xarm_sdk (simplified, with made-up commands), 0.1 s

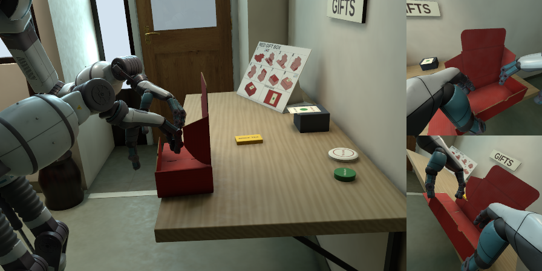R 517 -78 105, 13 8 -99, 83 53 15, 101, tips 21 -3 153, 30 119 155, 6 118 154. L 510 101 122, 1 -49 -87, -100 6 -5, 85, tips 21 -7 154, 30 -113 155, 6 -113 155. Base. Camera 700 -1012 517, -4 93 -36, 100 2 -7
right.set_servo_cartesian([516.9, -78.1, 104.7, 171.2, 0.0, 122.4])
right.set_gripper_position(720)
right.move_thumb(21.3, -2.8, 153.0)
right.move_index(30.2, 118.5, 154.8)
right.move_middle(5.9, 118.3, 154.3)
left.set_servo_cartesian([509.9, 100.9, 122.4, -177.0, -29.5, -95.0])
left.set_gripper_position(608)
left.move_thumb(21.4, -7.3, 153.9)
left.move_index(29.8, -112.7, 155.5)
left.move_middle(5.8, -113.0, 154.5)
base.move(0.0, 0.0, 0.0)

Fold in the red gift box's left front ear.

right.set_servo_cartesian([520.8, -75.7, 56.2, 171.4, 0.7, 122.7])
right.set_gripper_position(732)
right.move_thumb(21.4, -3.2, 153.0)
right.move_index(30.1, 118.8, 154.7)
right.move_middle(5.9, 118.7, 154.3)
left.set_servo_cartesian([507.9, 122.3, 115.9, -177.5, -36.2, -87.8])
left.set_gripper_position(584)
left.move_thumb(21.4, -11.9, 153.7)
left.move_index(29.8, -110.4, 155.2)
left.move_middle(5.8, -110.3, 154.6)
base.move(0.1, 0.0, 0.0)
